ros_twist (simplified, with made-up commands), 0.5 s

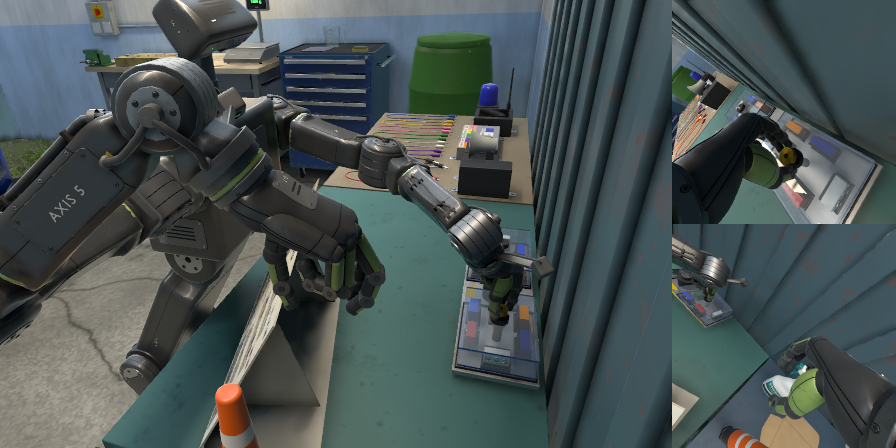R 403 -420 382, 0 0 -100, 97 26 0, 46, tips 15 16 124, 24 77 126, 6 77 125, -10 40 66, -21 39 59. L 595 -20 95, 0 -1 -100, -43 -90 1, 24, tips 15 -27 125, 23 -65 126, 6 -66 125, -10 -41 66, -21 -39 60. Base. Camera 543 -759 660, -30 83 -48, 95 31 -5

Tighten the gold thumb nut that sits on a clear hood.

right_twist: {linear: {x: 0.000, y: -0.001, z: 0.000}, angular: {x: 0.00, y: 0.00, z: 0.00}}
right_gripper: {position: 0.046}
right_thumb: {thumb_x: 0.000, thumb_y: 0.000, thumb_z: 0.000}
right_index: {index_x: 0.000, index_y: 0.000, index_z: 0.000}
right_middle: {middle_x: 0.000, middle_y: 0.000, middle_z: 0.000}
right_ring: {ring_x: 0.000, ring_y: 0.000, ring_z: 0.000}
right_little: {little_x: 0.000, little_y: 0.000, little_z: 0.000}
left_twist: {linear: {x: 0.001, y: 0.001, z: 0.001}, angular: {x: -0.01, y: -0.01, z: -0.79}}
left_gripper: {position: 0.005}
left_thumb: {thumb_x: 0.002, thumb_y: -0.021, thumb_z: -0.007}
left_index: {index_x: -0.001, index_y: 0.012, index_z: -0.005}
left_middle: {middle_x: 0.000, middle_y: 0.009, middle_z: -0.005}
left_ring: {ring_x: 0.000, ring_y: 0.000, ring_z: -0.008}
left_little: {little_x: 0.001, little_y: -0.003, little_z: -0.008}
cmd_vel: {linear: {x: 0.000, y: 0.000}, angular: {z: 0.000}}
